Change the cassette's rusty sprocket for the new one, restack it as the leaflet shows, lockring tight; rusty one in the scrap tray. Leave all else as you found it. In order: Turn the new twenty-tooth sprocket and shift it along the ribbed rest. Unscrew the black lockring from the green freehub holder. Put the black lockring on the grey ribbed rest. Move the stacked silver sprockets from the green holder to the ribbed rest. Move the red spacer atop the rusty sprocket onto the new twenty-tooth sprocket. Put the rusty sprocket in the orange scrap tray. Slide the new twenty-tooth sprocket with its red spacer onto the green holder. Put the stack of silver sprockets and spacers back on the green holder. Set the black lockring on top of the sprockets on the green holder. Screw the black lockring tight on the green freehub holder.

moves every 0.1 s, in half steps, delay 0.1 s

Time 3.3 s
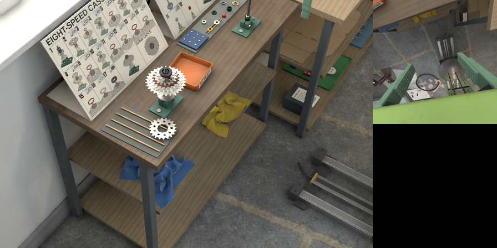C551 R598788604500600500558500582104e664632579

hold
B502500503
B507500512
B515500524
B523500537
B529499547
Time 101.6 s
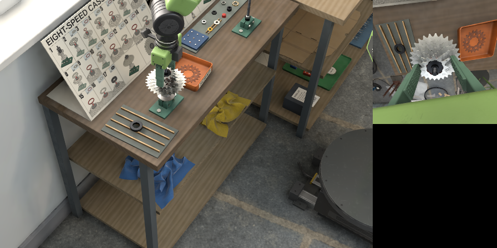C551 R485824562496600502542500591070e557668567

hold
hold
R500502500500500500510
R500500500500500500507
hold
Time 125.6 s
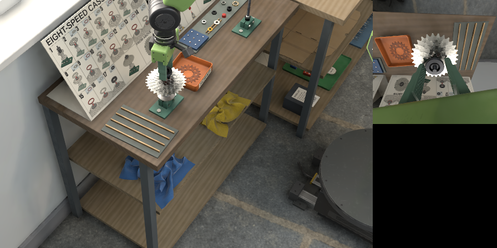C551 R486821562500600500469500405039e558667567

hold
hold
hold
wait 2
R499498498500534500500
R499500498500570500500
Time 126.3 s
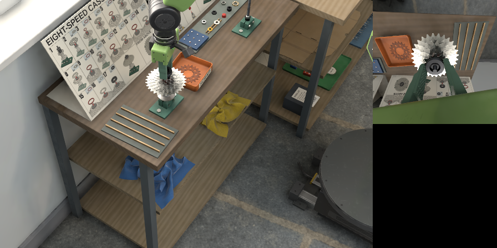C551 R486821562500600500459500409038e558667567

R499500498500580500500
R500498500499580498500
R500498500499582498500
R500498500502582499500
R500498500502580499500
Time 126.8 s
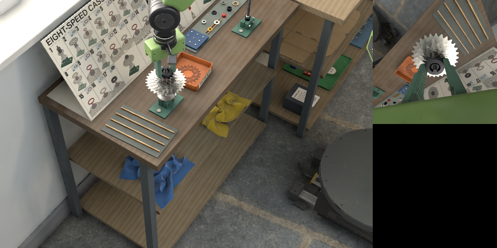C551 R486821562500600499410500456038e558667568

R500500500500580500500
R500500500499580498500
R500500500499580498500
R500500500500580500500
R502498499499578498500
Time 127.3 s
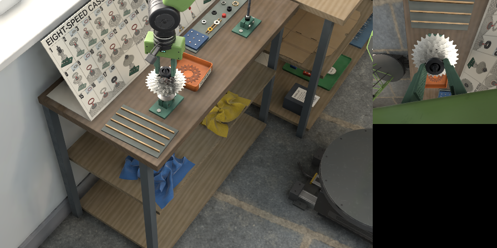C551 R485821562500600500408500539038e558667567

R502498499499578498500
R502498499500580500500
R502500499499580498500
R502500499499580498500
R502500499501580497500
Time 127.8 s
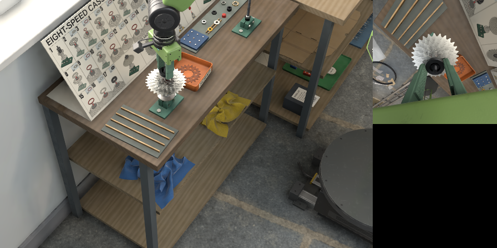C551 R485821562500600500460500592038e557667567

R502500499499580498500
R502500499500580500500
R502500499500580500500
R504498498499580498500
R504498498499580498500
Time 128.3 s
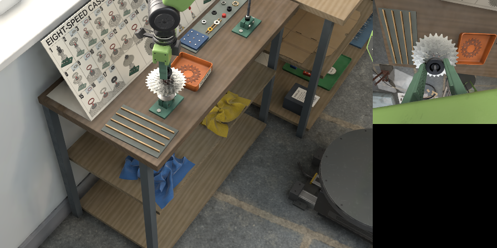C551 R485821563500600500528500596038e557667568

R503500497500580500500
R503500497500580500500
R503500497499580498500
R501500497499580498500
R501498497499580498500
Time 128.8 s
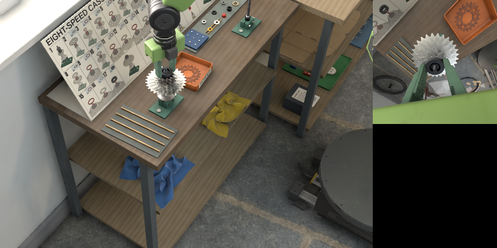C551 R485821563500600500587500549038e557667567

R501498497499580498500
R501498497500580500500
R501498497500580500500
R501498497500580500500
R501498497500580500500
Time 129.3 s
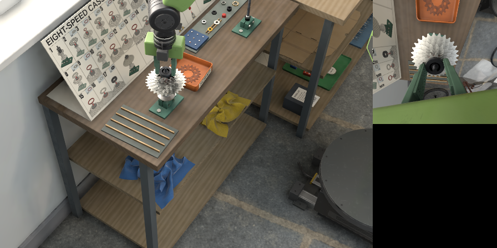C551 R485821563500600500597500475038e557667567

R501498497499580498500
R501498497500570500510
R501498497500538500507
hold
hold
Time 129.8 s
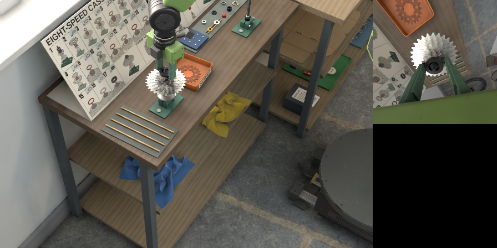C551 R486821562500600500569500428045e558667567

R500502500500490500500
R500500500500460500500
R500500500500432500500
R500500500498422501500
R500500500498420501500
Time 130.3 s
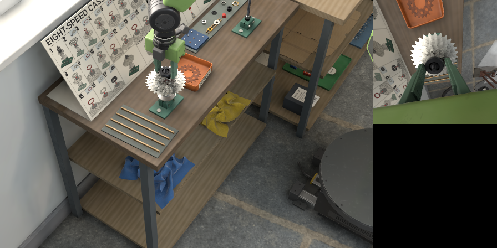C551 R486821562500600499593500464045e558667567

R498500501500420500500
R500500500500420500500
R500500500500420500500
R500498500500420500500
R500500500500420500500
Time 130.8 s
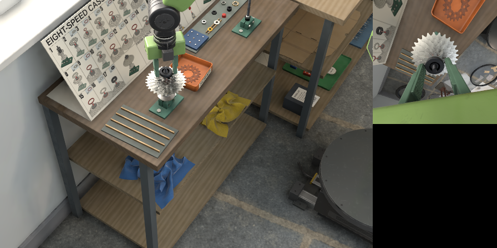C551 R486821562500600500595500532045e557667567

R500500500500420500500
R500500500500420500500
R500500500500420500500
R500500500498420501500
R500500500498422501500
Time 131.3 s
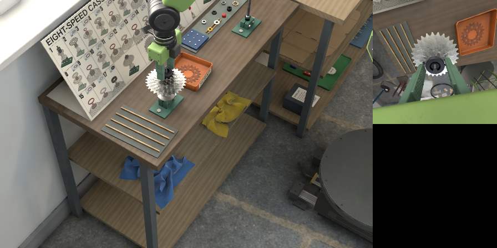C551 R485821562500600499539500592045e557667567

R500500500500422500500
R500500500500420500500
R500500500500420500500
R500500500500420500500
R500500500500420500500
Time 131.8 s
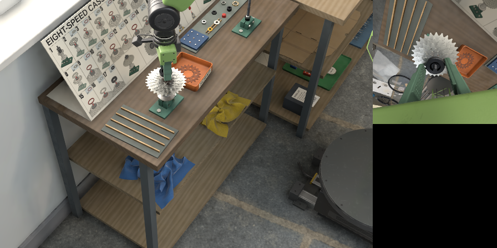C551 R485821562501600499471501596045e557667567

R500500500500420500500
R500500500500420500500
R500500500498420501500
R500500500498422501500
R500498500501422502500
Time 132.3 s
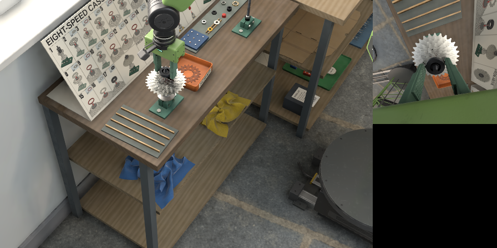C551 R485821562501600499413501549045e557667567

R500500500501420502500
R500500500500420500500
R500500500500420500500
R500500500500420500500
R500498500500420500500
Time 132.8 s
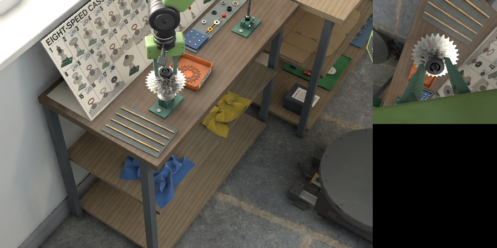C551 R486821562500600500406500467045e558667567

R500500500500420500500
R500500500498420501500
R500500500498422501500
R500500500500422500500
R500500500500436500500
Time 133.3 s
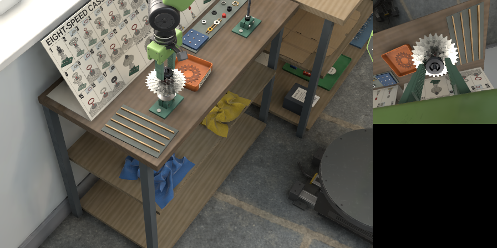C551 R486821562500600499448500414045e558667568

R500500500500468500500
R500500500500492500500
hold
R500500500500500500484
hold
